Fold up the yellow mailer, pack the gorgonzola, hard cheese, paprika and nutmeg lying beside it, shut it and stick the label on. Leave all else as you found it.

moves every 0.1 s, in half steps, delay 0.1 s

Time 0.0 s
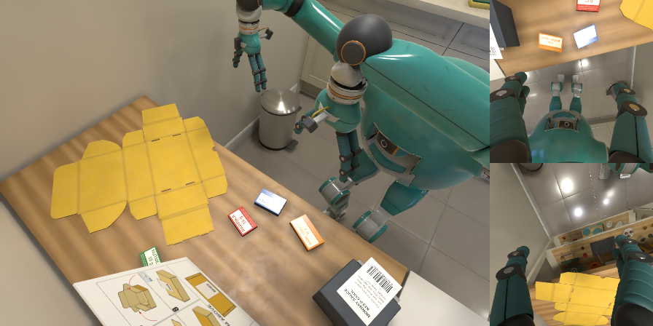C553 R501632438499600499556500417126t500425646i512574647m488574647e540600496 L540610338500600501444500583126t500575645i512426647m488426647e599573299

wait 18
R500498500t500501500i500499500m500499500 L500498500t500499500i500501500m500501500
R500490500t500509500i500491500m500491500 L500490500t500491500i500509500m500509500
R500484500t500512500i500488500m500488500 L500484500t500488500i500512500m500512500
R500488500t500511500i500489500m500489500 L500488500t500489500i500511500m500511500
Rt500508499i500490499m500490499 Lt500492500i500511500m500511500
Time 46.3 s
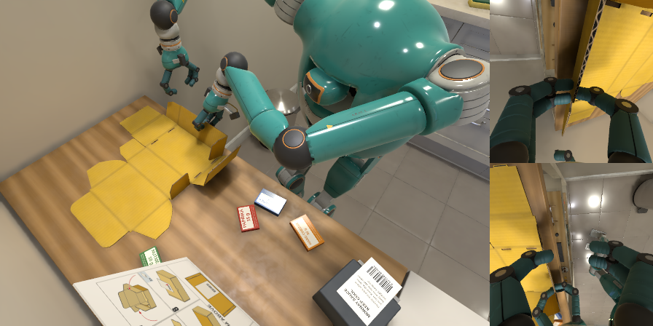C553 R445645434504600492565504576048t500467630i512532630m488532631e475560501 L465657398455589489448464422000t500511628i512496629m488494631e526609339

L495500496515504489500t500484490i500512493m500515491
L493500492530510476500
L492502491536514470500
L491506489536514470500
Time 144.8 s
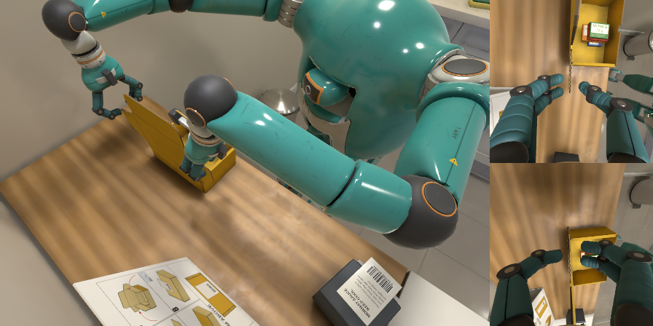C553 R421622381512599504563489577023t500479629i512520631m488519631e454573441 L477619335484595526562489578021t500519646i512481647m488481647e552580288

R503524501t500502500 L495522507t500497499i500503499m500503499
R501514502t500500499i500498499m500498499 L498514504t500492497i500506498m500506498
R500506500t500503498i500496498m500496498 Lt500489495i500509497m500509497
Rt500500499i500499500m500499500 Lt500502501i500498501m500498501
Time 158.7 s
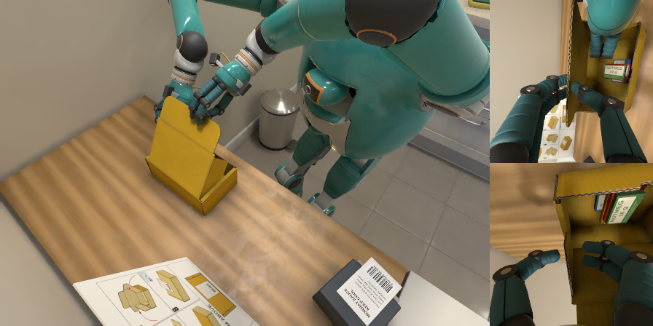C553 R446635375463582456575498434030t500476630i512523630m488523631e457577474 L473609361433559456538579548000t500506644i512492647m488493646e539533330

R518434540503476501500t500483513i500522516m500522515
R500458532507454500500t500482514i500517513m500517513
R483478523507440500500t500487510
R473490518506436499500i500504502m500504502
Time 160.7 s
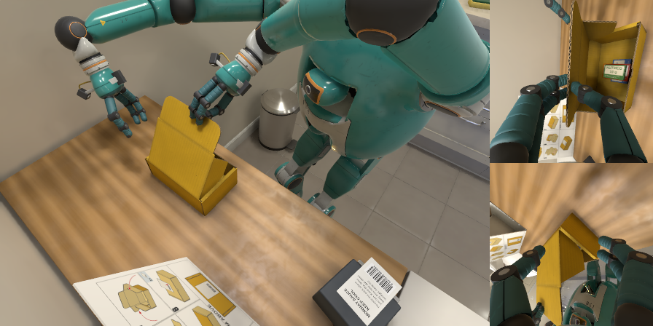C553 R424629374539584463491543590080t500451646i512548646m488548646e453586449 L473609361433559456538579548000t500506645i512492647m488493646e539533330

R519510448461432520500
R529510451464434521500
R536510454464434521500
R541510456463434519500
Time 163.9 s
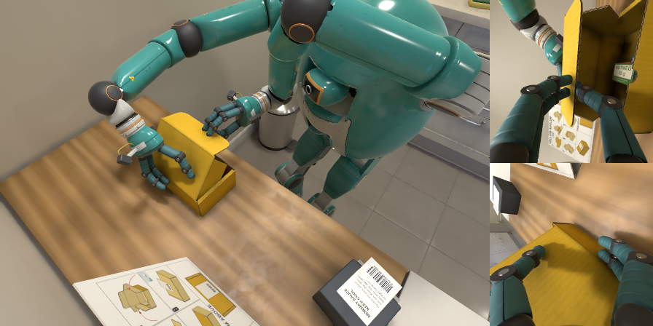C553 R455640340552577463420559511082t500450646i512548646m488550646e457599429 L477626365421510439506599508000t500509646i512494645m488492646e525554367

R501502502499498503500i500496500 L498526501526490476500t500500498i500495501m500499500
R504502502498494504500t500501500i500499500 L499526503529488474500t500501498i500496500m500500499
R504504502499494505500t500498500i500502500m500496500 L499526503531488470500t500508498i500490499m500496498
R505504504499494505500t500497500m500497500 L498524501530490469500t500508498i500489499m500497498
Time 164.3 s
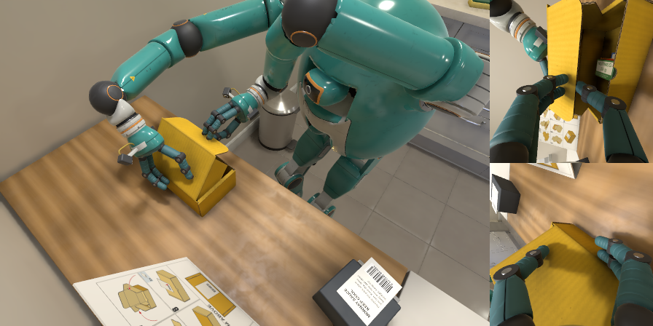C553 R455641340551578463419558509072t500457646i512543646m488549646e457599429 L477630366430532437520595526013t500514646i512487647m488482648e525552360

R505502504499494505500t500497500i500503500 L499520498528490472500t500508499i500493500m500499498
R504502502501494506500t500497500m500499500 L499520498520492482500t500503501i500498501
R504504502501494506500 L497522495510496490500t500500501i500501501
R504504502500494507500t500501500i500497500m500497501 L497522495508498493500
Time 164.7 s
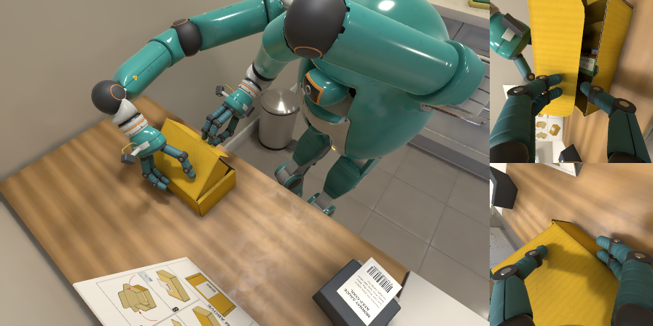C553 R456641341549580465416554505075t500454646i512546646m488548646e457598430 L478635367442555440534584543027t500523645i512478646m488478646e525551351

R505504504500494507500 L497522495509500492500i500501500
R505504504501492509500 L499522498511500491500i500501500m500501501
R504506502502490511500i500499500m500497500 L501520502511500491500
R504506502503492510500 L504522502511500491500
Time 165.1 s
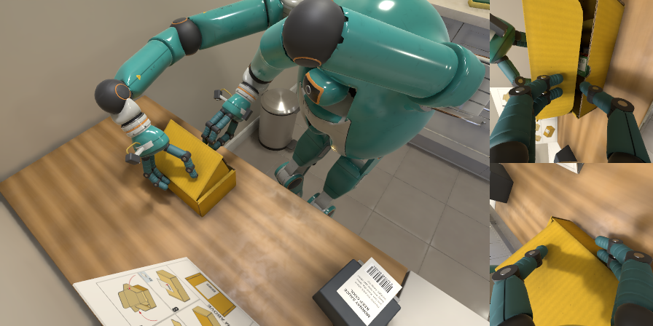C553 R457641341546582467413549500074t500455645i512543646m488548647e457598430 L478640367445561443538579548025t500521645i512480646m488480646e524553348

R505506504503492510500 L505522504509500492500
R506506503504492511500 L503522505508500493500m500499501
R505506504504492511500m500498500 L503520505509500495500
L502514503
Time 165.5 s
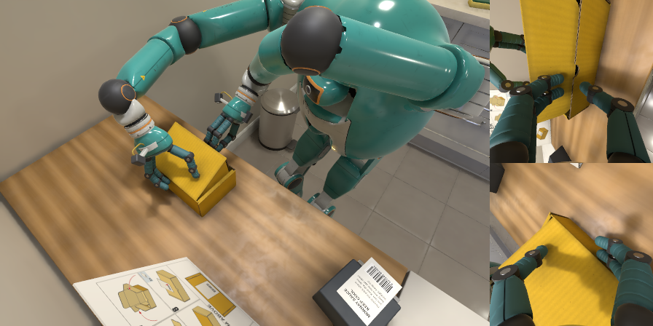C553 R457642342541586471409542496074t500455645i512543646m488547647e457596429 L479644368448567447542574553023t500521645i512481646m488482646e524556346

R501504502 Lm500498501
R501504502501498502500 Lm500497501
hold
hold
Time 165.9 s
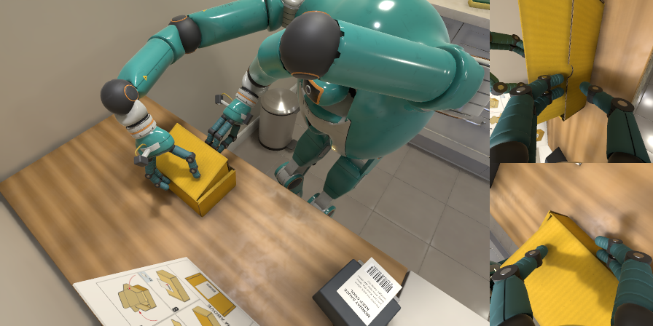C553 R457642342540588473408540494074t500455645i512543646m488548647e457596429 L479646369449569448542572555023t500521645i512481646m488481646e523557345

R501506502503498505500 L497502499
R504506502505496509500 L498500501501500497500t500503500i500496500m500493501
R504508502505494509500 L505486509506500494500
R504510502505494509500 L510468513510498490500t500502500m500492501
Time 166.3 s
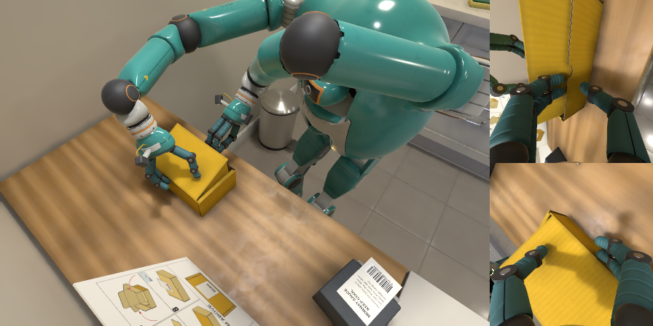C553 R458642342537590475407537494073t500455645i512543646m488547647e457595428 L479646369450570449543571555026t500523646i512479646m488479646e524556344

R504508502505496509500 L502458503519496480500m500497500
R504510502504496507500 L491460489525496472500m500501500
R503508501504496507500 L477476472528496468500
R503510501504498507500 L470496464529496470500m500502500
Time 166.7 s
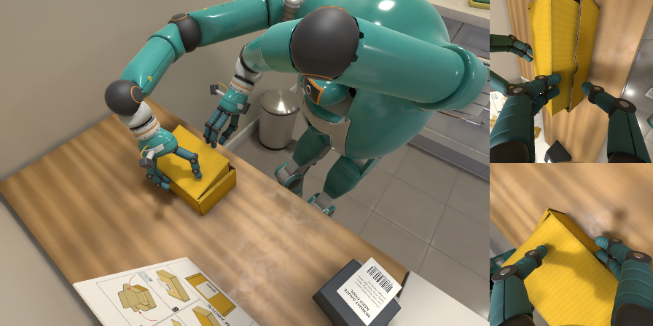C553 R458643342534591478406533492074t500454645i512543646m488547647e457594427 L480638370461582457551557564031t500524646i512477646m488475647e527552336

R503508501503498505500 L478514473526496476500i500498501
R502508503503498505500 L489528485521498481500i500493503m500492502
L500530500519500485500i500497501
R501500502499500503500 L502526503516500488500
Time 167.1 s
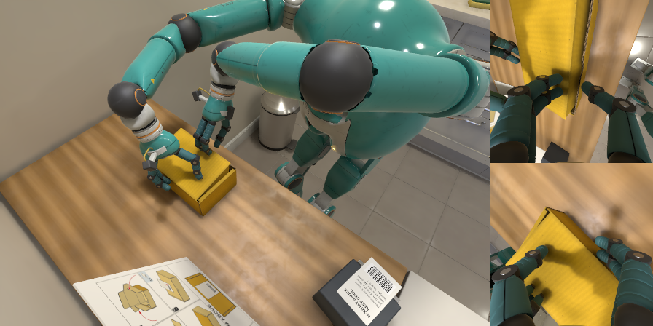C553 R458644342531593481405530491073t500455645i512543646m488547647e457593426 L476640365479594474558533574029t500524646i512478647m488478646e528557325

Rt500496500i500505500m500501500 L502522503511500491500m500498501
R500502500 L501518502508500493500i500501500
L501514502m500500501
Rt500498500 L500510500502500499500
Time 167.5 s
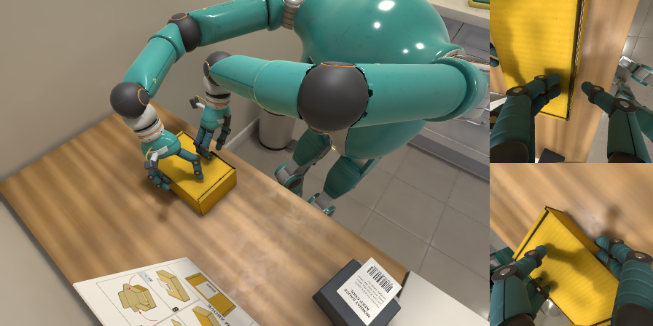C553 R459644342530593481405529491077t500453645i512546647m488548647e457593427 L477645366486598483560522577031t500524646i512476647m488476647e528562322

L500506500m500501500
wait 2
Lm500501500
R498494501 L502500499i500501500m500502500
R491462501 L505466497
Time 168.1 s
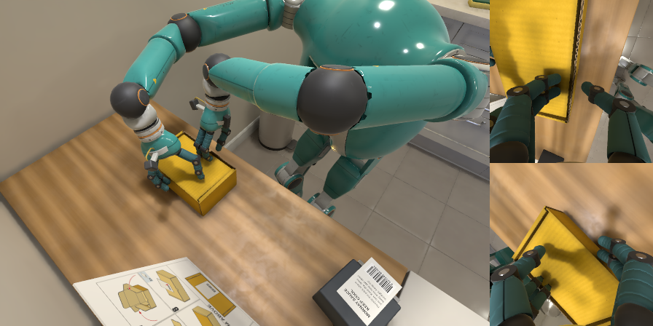C553 R459644342530593481405529491080t500451646i512548646m488548647e457593426 L477646366487598483560521577031t500524646i512477647m488476647e528563322

R481426504 L513430490
R473418518502506503500 L528420477e532446472
R465434532505514504500 L545432465e543446459
R455456535509526508500 L554442457i500499500m500499500
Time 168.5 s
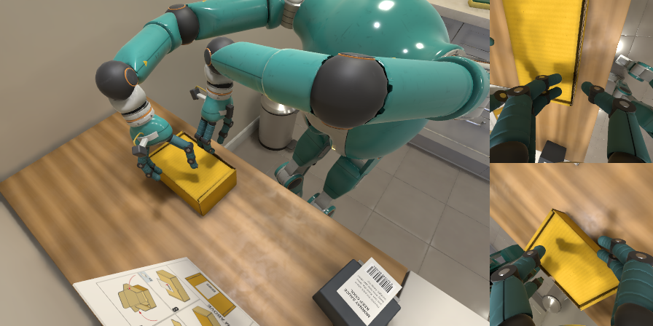C553 R455632344529594481404528493080t500451646i512548646m488548647e456587427 L480634364486598484560521577029t500524646i512478647m488478647e532555318

R448476534516538512500 L557454455
R446480531517544513500 L536472470
R445488534517546513500 L513492490
R443490533515544514500
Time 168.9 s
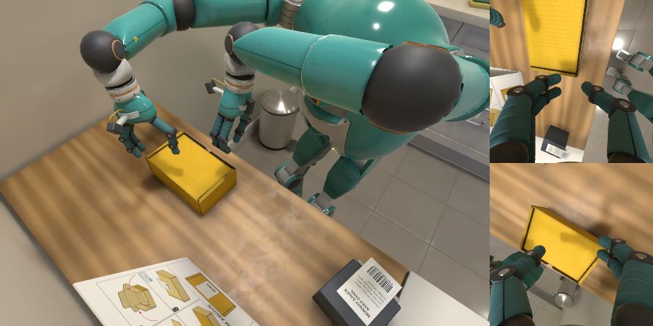C553 R444624352517597484404520521080t500451646i512548646m488548647e455580432 L491624355486598484560521577030t500524646i512477647m488477647e542547308

R441490534515544514500
R444490532517544513500
R448490530515542514500
R469492518510526510500
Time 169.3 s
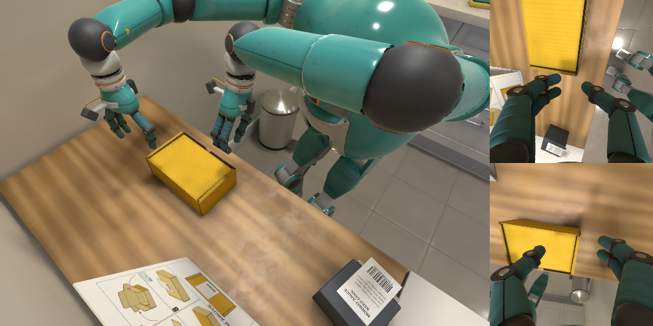C553 R431622359503600493416506554080t500451646i512548646m488548647e455576433 L491624355487598484560521577030t500524646i512477647m488477647e542547308

R488498507
hold
hold
hold
hold
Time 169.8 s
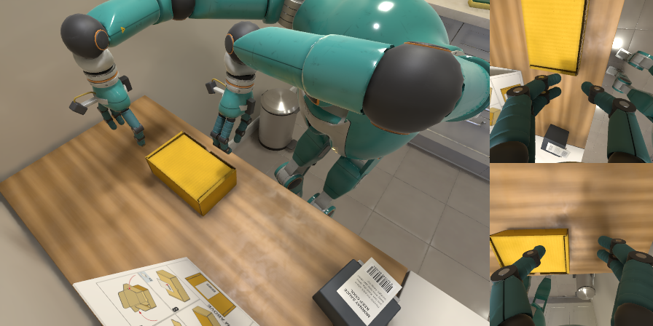C553 R427621362498600497422500563080t500451646i512548646m488548647e455574432 L491624355487598484560521577030t500524646i512477647m488477647e542547308

R502502499
L497502499
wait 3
Rt500499500i500502500m500501500
Rt500492502i500508502m500507502
Rt500484502i500514502m500517502
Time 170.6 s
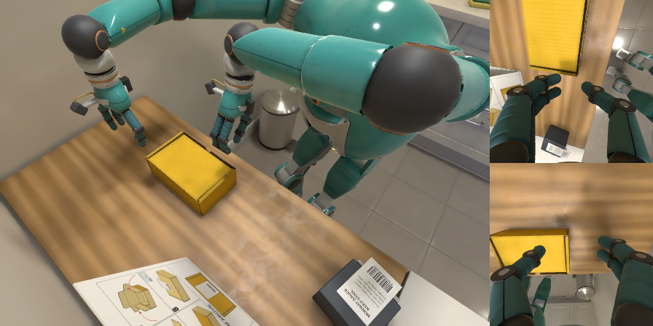C553 R427621362498600497422500563080t500451646i512548647m488548647e455574432 L490624355487598484560521577030t500524646i512477647m488477647e542548308

Rt500481501i500522500m500518501
Rt500484499i500515499m500518498
Ri500511498
Rt500493498
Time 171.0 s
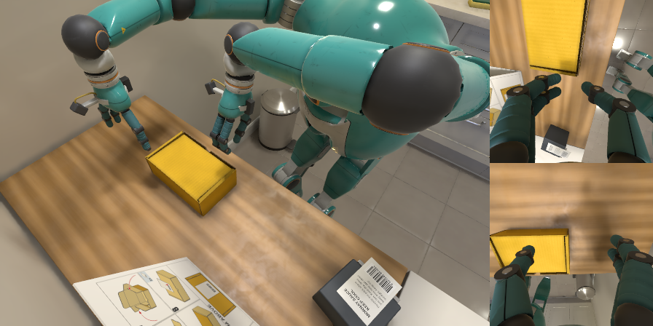C553 R427621362498600497422500563124t500429647i512570647m488570647e455574432 L490624355487598484560521577030t500524646i512477647m488477647e542548308

Rt500497499
hold
B499501501
B496505504
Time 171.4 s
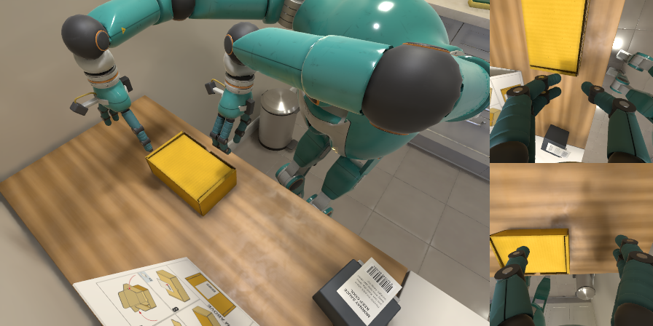C553 R427621362498600497422500563126t500425646i512573647m488574646e455574432 L490624355487598484560521577030t500524646i512477647m488477647e542548308

B491510508
B486516512
B482521515
B478525518
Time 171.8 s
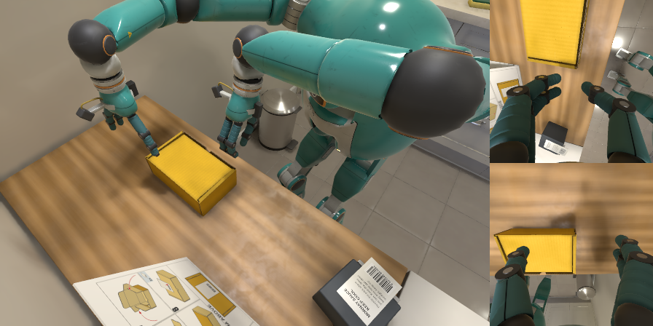C553 R433622357498600497421500561126t500425645i512573647m488574646e460574428 L497624352487598483558521579030t500524646i512477647m488477647e549548306

R502500499 B475528521
B472530524
B470533526
B469534527
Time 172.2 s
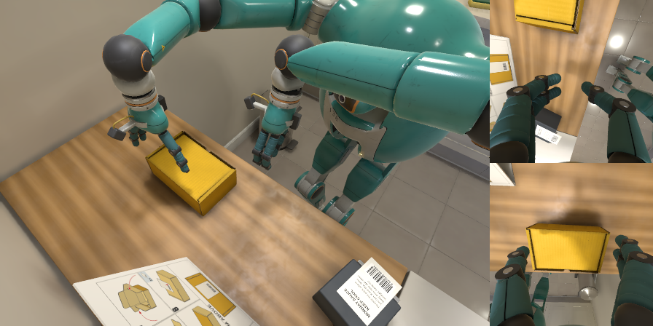C553 R453622344498600497417500556126t500425645i512573647m488574646e475574417 L517624343488598483553521582030t500524646i512477647m488477647e572548300

B468535527
B468535527
B469534526
B471532524
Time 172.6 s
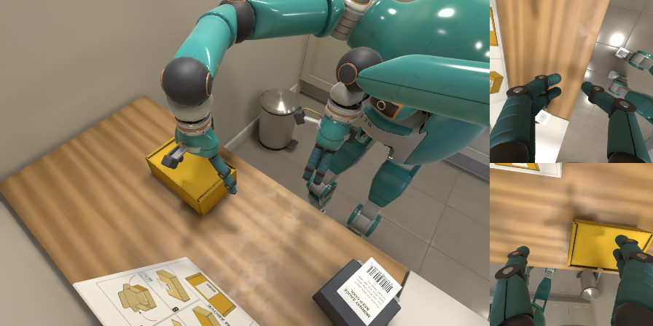C553 R483622327498600497412500548126t500425645i512573647m488574646e500574400 L546624332490598482545521587030t500524646i512477647m488477647e609548295

B474529522
B477526520
B480523518
B484518514
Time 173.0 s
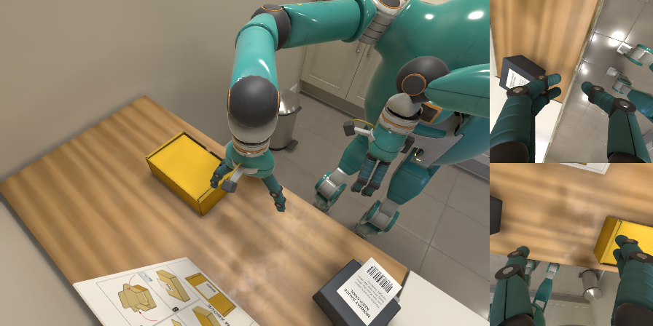C553 R503621318498600497410500543126t500425645i512573647m488574646e513574393 L566624327491598481540521589030t500524646i512477647m488477647e627548293

B488513510
B493508506
hold
hold
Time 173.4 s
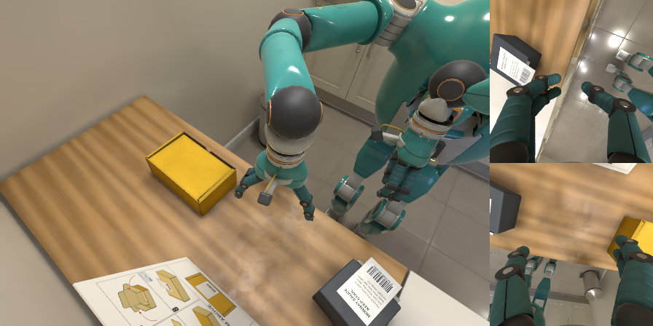C553 R514621314498600497408500540126t500425645i512573647m488574646e522574389 L577624324491598481537521591030t500524646i512477647m488477647e639548293

hold
hold
hold
hold
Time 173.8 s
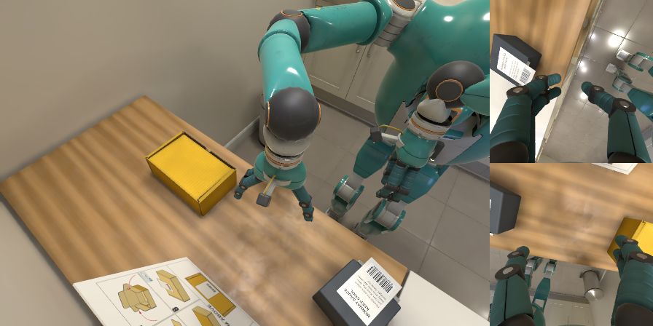C553 R513622314499600497408500540126t500425645i512573647m488574646e522574389 L577624324492598481537521591030t500524646i512477647m488477647e639548293

hold
Rt500501500i500499500m500499500 L497502495498502501500
Rt500509500i500490500m500490500 L490510467491508508500
Rt500512500i500488500m500488500 L483518438481516515500
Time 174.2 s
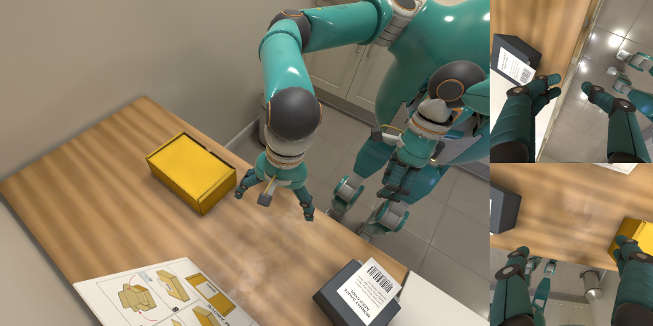C553 R514622314499600497408500540126t500426646i512572647m488573647e522574389 L576624323490597479538523590030t500524646i512477647m488477647e640548292

Rt500511500i500489500m500488500 L481520430472524520500
Rt500508500i500489500m500489500 L482520432467530523500
Rt500506500i500489500m500488500 L488522435467532526500
Rt500506500i500489500m500489500 L496526437467532526500
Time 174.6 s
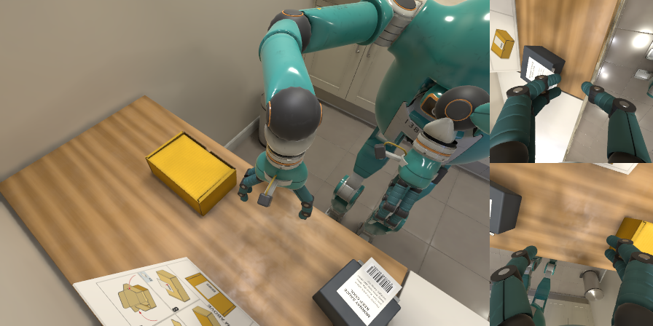C553 R514622314499600497408500540103t500439646i512559647m488559647e522574389 L572628309473590465547544577030t500524646i512477647m488477647e644550289

Rt500506500i500489500m500489500 L509530439467530526500
Rt500507500i500489500m500488500 L522534441467530526500
Rt500508500i500488500m500488500 L534538443470528524500
Rt500509500i500488500m500488500 L540540449476522518500e562544464
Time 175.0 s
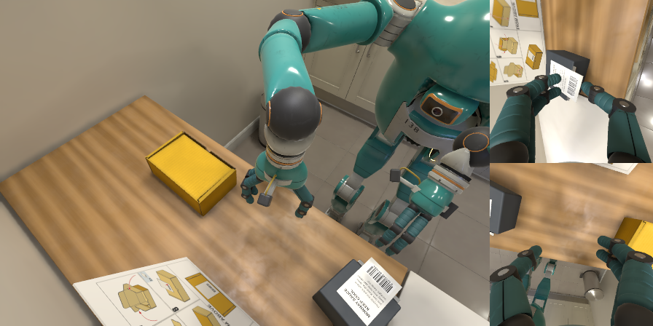C553 R514622314499600497408500540082t500446646i512545647m488545647e522574389 L573635295448572454551569551030t500524646i512477647m488477647e653556281

Rt500509500i500488500m500488500 L528526468487512510500e539526480
Rt500509500i500488500m500488500 L507508489496504505500e513506495
Rt500508500i500488500m500488500 Le502502499
Rt500511500i500489500m500489500
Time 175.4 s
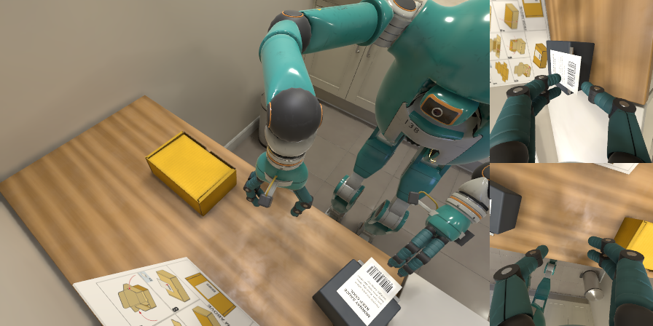C553 R514622314499600497408500540058t500457646i512531647m488531647e522575389 L579641288437562453549579537030t500524646i512477647m488477647e662562276

Rt500512500i500494500m500494500
Rt500512500i500495500m500496500
R500496500t500513500 L500496500
R500496500t500507498i500493498m500493498 L500496500
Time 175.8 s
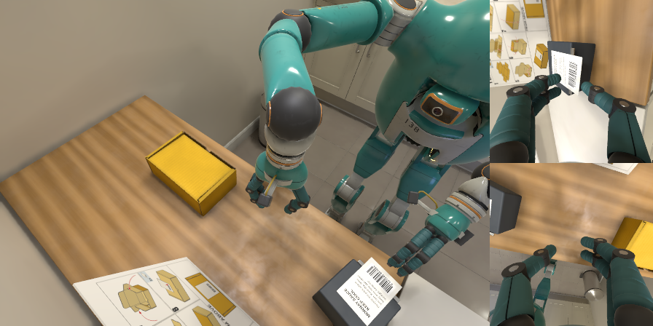C553 R514622314499600497408500540035t500470646i512522647m488521647e522574389 L579640288437562453549579537030t500524646i512477647m488477647e662562276

Rt500504500i500499500m500499500
Rt500502500i500501500
hold
hold
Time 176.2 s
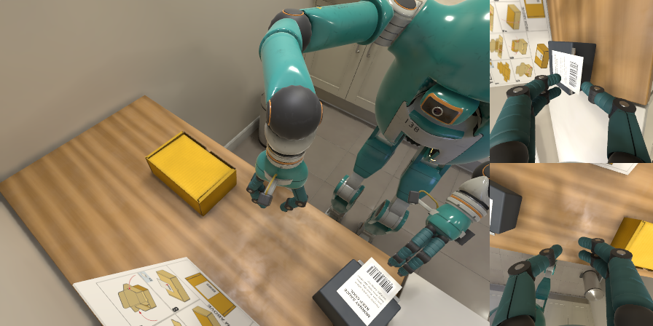C553 R514621314499600497408500540024t500478646i512519646m488519647e522574389 L579640288437562453549579537030t500524646i512477647m488477647e662561276

L492520493
L483540487500498500500t500496500i500504500m500505500
L480540486t500495500i500505500
L481528488t500495500i500505500m500506500
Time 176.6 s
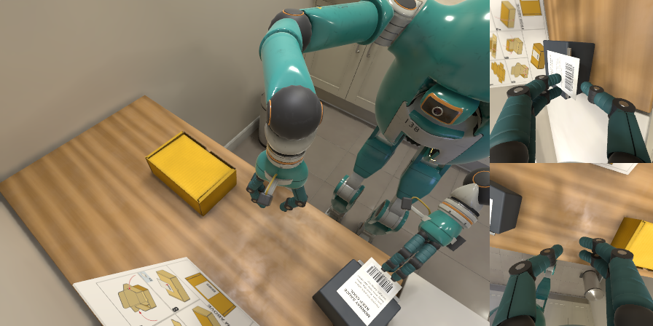C553 R514621314499600497408500540024t500478646i512520647m488519647e522574389 L576645286437562452549579538027t500522646i512478647m488479647e660565276

L488514491t500495500i500505500m500506500
L494506494t500495500i500505500m500506500
L498502497t500495500i500505500m500506500
Lt500495500i500505500m500506500
